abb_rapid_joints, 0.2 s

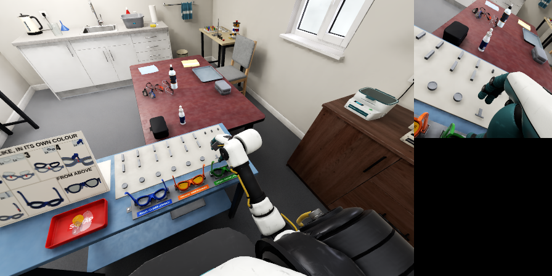R joints 2 14 123 17 -83 17, 444 -244 146, 7 20 -98, 100 -7 5, 55, tips 15 12 125, 24 82 125, 7 82 125, -10 40 66, -21 39 59. Torso joints 462. Base. Head -23 47. Camera 64 -35 714, 63 -26 -73, -39 -92 0
MoveAbsJ [2.0,13.6,123.2,17.0,-82.7,16.7], vmax, fine, tool0;
g_MoveTo 55.1;
Set_thumb [15.3,11.6,124.8];
Set_index [23.6,81.8,125.4];
Set_middle [6.6,81.7,125.1];
Set_ring [-9.8,40.5,65.5];
Set_little [-21.3,39.2,59.4];
Set_torso [462.4];
Set_base [0.0,0.0,0.0];
Set_head [-22.9,47.1];

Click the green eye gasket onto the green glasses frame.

MoveAbsJ [5.0,14.6,125.3,18.1,-87.6,18.1], vmax, fine, tool0;
g_MoveTo 55.0;
Set_thumb [15.4,11.7,124.8];
Set_index [23.9,82.1,125.4];
Set_middle [6.4,80.8,125.3];
Set_ring [-9.9,40.6,65.3];
Set_little [-20.7,39.1,58.6];
